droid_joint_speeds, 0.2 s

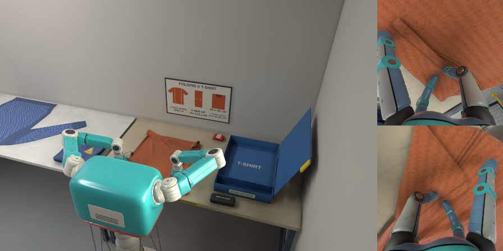R joints 86 53 -96 115 84 -66 -5, 398 -181 15, 1 0 -100, 8 100 0, 14, tips 0 -13 123, 91 0 113, 0 14 123, -93 0 111. L joints 71 60 -80 117 -101 76 -22, 394 228 15, 0 0 -100, -9 -100 0, 13, tips 0 13 123, 96 0 109, 0 -13 123, -93 0 111. Torso joints 400. Base. Camera -911 -691 1456, 77 26 -58, 31 -95 -1

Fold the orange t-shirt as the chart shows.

[-0.02, 0.07, 0.00, 0.00, 0.01, 0.01, -0.08, 0.84, 0.000, 0.000, 0.000, 0.000, 0.000, 0.000, 0.000, 0.000, 0.000, 0.000, 0.000, 0.000, -0.01, 0.05, 0.01, -0.02, 0.03, -0.01, -0.07, 0.87, 0.000, 0.000, 0.000, 0.000, 0.000, 0.000, 0.000, 0.000, 0.000, 0.000, 0.000, 0.000, 0.000, 0.000, 0.000, 0.00]
